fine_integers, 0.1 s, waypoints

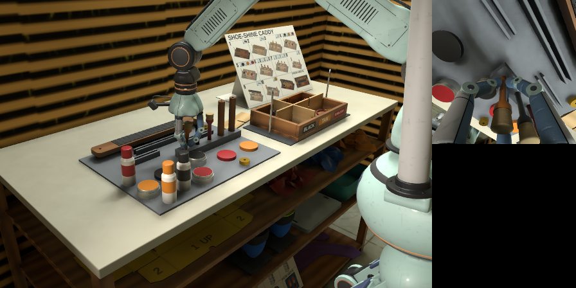R 495 249 52, 1 0 -100, 38 -92 0, 7, tips 0 -13 147, 9 6 147, -10 6 147. Base. Camera -285 911 527, 64 -64 -43, -70 -71 2
49545,24892,5244,-30790,-6127,-93,744,0,-1295,14650,947,576,14721,-955,571,14671,0,0,0

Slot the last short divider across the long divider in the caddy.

49489,25175,5232,-30790,-6125,76,0,0,-456,14231,-327,-173,13956,199,-93,14017,15,-64,0
